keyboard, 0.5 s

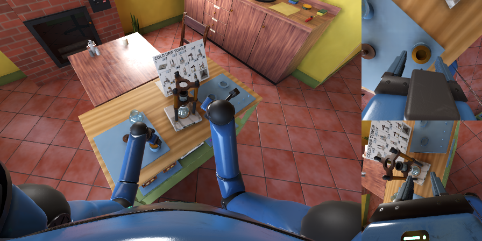R 131 544 420, 5 75 66, 81 35 -47, 45. L -158 819 393, 11 97 24, 91 0 -42, 76. Base. Head 3 57. Camera 917, 0 84 54, 100 0 0

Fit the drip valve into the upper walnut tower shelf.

L> d2 f17 w1
